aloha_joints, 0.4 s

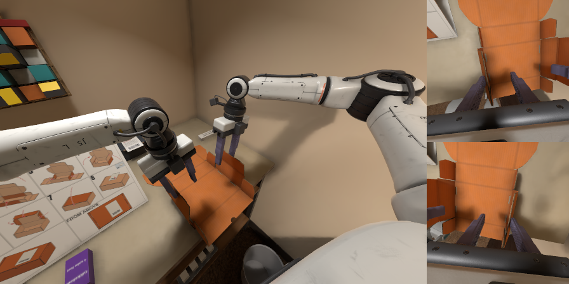R joints 104 51 -105 94 107 -82 24, 481 -251 964, -5 15 -99, 27 -95 -15, 64. L joints 95 8 -90 90 -87 81 -81, 429 -71 963, 4 -15 -99, 28 -95 15, 64. Torso joints 367. Base. Camera 147 -38 1349, 71 -34 -62, -44 -90 0
[1.651, 0.131, -1.578, 1.571, -1.515, 1.421, -1.418, 0.50, 1.823, 0.893, -1.834, 1.638, 1.865, -1.436, 0.422, 0.50, 0.367, 0.000, 0.000, 0.000]

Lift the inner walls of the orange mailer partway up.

[1.649, 0.307, -1.622, 1.771, -1.510, 1.472, -1.398, 0.50, 1.815, 0.942, -1.890, 1.530, 1.769, -1.446, 0.270, 0.50, 0.368, 0.000, 0.000, 0.000]
